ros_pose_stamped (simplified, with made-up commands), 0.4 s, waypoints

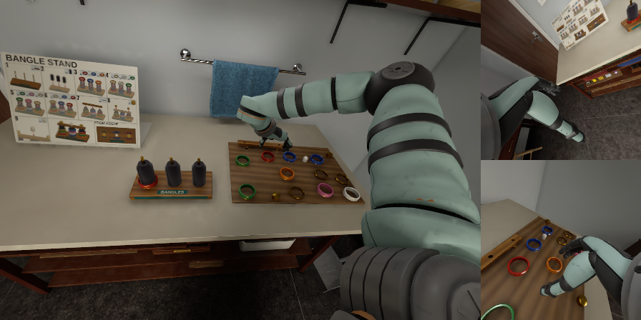R 508 -496 140, 26 -23 -94, -61 -79 3, 69, tips 13 -1 104, 18 80 105, 4 80 105. L 335 401 306, 0 0 -100, -100 0 0, 81, tips 13 10 103, 18 -89 104, 3 -90 105. Base. Head -37 31. Camera 187 -53 521, 55 -51 -66, -58 -80 14
right_pose: {position: {x: 0.5082, y: -0.4956, z: 0.1399}, orientation: {x: 0.932, y: -0.316, z: 0.162, w: 0.070}}
right_gripper: {position: 0.0685}
right_thumb: {thumb_x: 0.0125, thumb_y: -0.0012, thumb_z: 0.1043}
right_index: {index_x: 0.0179, index_y: 0.0799, index_z: 0.1050}
right_middle: {middle_x: 0.0035, middle_y: 0.0798, middle_z: 0.1050}
left_pose: {position: {x: 0.3353, y: 0.4009, z: 0.3059}, orientation: {x: -0.707, y: 0.707, z: -0.002, w: 0.000}}
left_gripper: {position: 0.0806}
left_thumb: {thumb_x: 0.0128, thumb_y: 0.0103, thumb_z: 0.1033}
left_index: {index_x: 0.0178, index_y: -0.0891, index_z: 0.1043}
left_middle: {middle_x: 0.0034, middle_y: -0.0895, middle_z: 0.1052}
base: {forward: 0.0000, left: 0.0000, turn_left: 0.000}
head: {pan: -0.642, tilt: 0.540}

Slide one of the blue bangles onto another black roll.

right_pose: {position: {x: 0.5082, y: -0.6285, z: 0.0614}, orientation: {x: 0.981, y: -0.107, z: 0.157, w: 0.028}}
right_gripper: {position: 0.0684}
right_thumb: {thumb_x: 0.0126, thumb_y: -0.0014, thumb_z: 0.1043}
right_index: {index_x: 0.0179, index_y: 0.0795, index_z: 0.1050}
right_middle: {middle_x: 0.0036, middle_y: 0.0800, middle_z: 0.1050}
left_pose: {position: {x: 0.3368, y: 0.3995, z: 0.3060}, orientation: {x: -0.707, y: 0.707, z: -0.001, w: 0.000}}
head: {pan: -0.640, tilt: 0.541}
